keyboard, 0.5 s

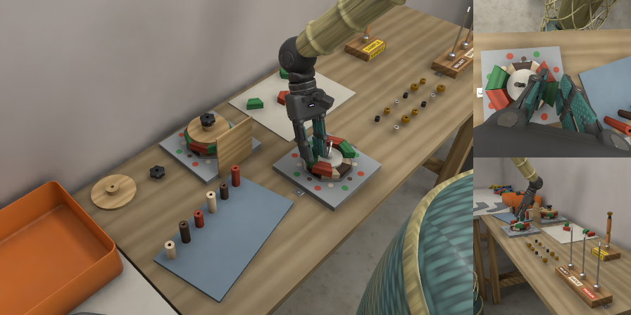R 167 771 774, 18 87 -46, -93 0 -37, 25. Camera 865, -2 71 70, 100 2 0

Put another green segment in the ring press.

> d2 f10 w2 x6
